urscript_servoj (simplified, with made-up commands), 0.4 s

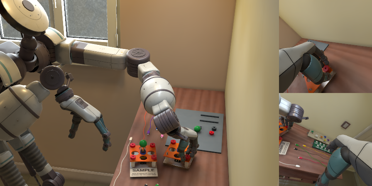R joints 83 65 -30 126 -113 98 -135, 618 -331 319, 0 0 -100, 100 0 0, 119, tips 21 -14 152, 30 130 154, 6 130 155. L joints 113 12 -100 68 60 -103 125, 876 48 75, 2 4 -100, -35 -94 -4, 28, tips 21 -34 153, 34 -82 155, 9 -82 155. Torso joints 465. Base. Camera 1216 -1279 1059, -35 82 -45, 92 40 1
right: servoj([1.4448, 1.1395, -0.5203, 2.1965, -1.9657, 1.7138, -2.3565])
right: rq_move(0)
right: set_thumb([0.021, -0.014, 0.152])
right: set_index([0.030, 0.130, 0.154])
right: set_middle([0.006, 0.130, 0.155])
left: servoj([1.9729, 0.2142, -1.7496, 1.1955, 1.0538, -1.7972, 2.1830])
left: rq_move(195)
left: set_thumb([0.021, -0.034, 0.153])
left: set_index([0.034, -0.082, 0.155])
left: set_middle([0.009, -0.082, 0.155])
set_torso([0.465])
set_base([0.000, 0.000, 0.0000])

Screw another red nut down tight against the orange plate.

right: servoj([1.4414, 1.1417, -0.5187, 2.1976, -1.9646, 1.7102, -2.3557])
left: servoj([1.9325, 0.1441, -1.6827, 1.0230, 1.1176, -1.9169, 2.3472])
left: rq_move(204)
left: set_thumb([0.021, -0.036, 0.153])
left: set_index([0.034, -0.079, 0.154])
left: set_middle([0.010, -0.081, 0.154])
